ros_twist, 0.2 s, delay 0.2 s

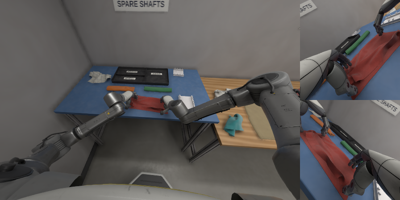R 615 -56 27, 23 7 -97, 93 28 24, 67, tips 12 9 134, 25 93 136, 6 93 135, -12 93 132. L 637 186 27, 22 -9 -97, -90 37 -24, 67, tips 12 -9 134, 25 -93 135, 7 -92 135, -11 -93 131. Base. Head 5 48. Camera 134 8 630, 66 6 -75, 9 -100 0

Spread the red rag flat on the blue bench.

right_twist: {linear: {x: -0.005, y: -0.003, z: 0.004}, angular: {x: 0.00, y: 0.00, z: 0.00}}
right_gripper: {position: 0.067}
right_thumb: {thumb_x: 0.000, thumb_y: 0.000, thumb_z: 0.000}
right_index: {index_x: 0.000, index_y: 0.000, index_z: 0.000}
right_middle: {middle_x: 0.000, middle_y: 0.000, middle_z: 0.000}
right_ring: {ring_x: 0.000, ring_y: 0.000, ring_z: 0.000}
left_twist: {linear: {x: -0.002, y: 0.012, z: 0.000}, angular: {x: 0.00, y: 0.00, z: 0.00}}
left_gripper: {position: 0.067}
left_thumb: {thumb_x: 0.000, thumb_y: 0.000, thumb_z: 0.000}
left_index: {index_x: 0.000, index_y: 0.000, index_z: 0.000}
left_middle: {middle_x: 0.000, middle_y: 0.000, middle_z: 0.000}
left_ring: {ring_x: 0.000, ring_y: 0.000, ring_z: 0.000}
cmd_vel: {linear: {x: 0.000, y: 0.000}, angular: {z: 0.00}}
head: {pan: 0.00, tilt: 0.00}
